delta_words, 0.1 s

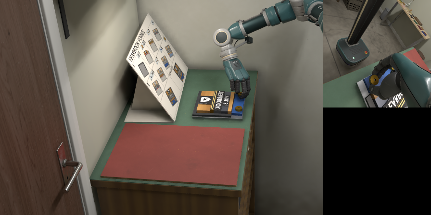R 209 1059 1771, -1 100 0, 40 0 -92, 21, tips 15 24 124, 24 61 125, 6 59 126, -10 40 66, -21 39 60. Base. Camera 1096, -5 52 85, 100 9 0

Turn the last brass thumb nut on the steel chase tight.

R right 1 down 1 away 1 cw 25 close 16t501506499i500499500m500498499r500500500l500500499 B500500500
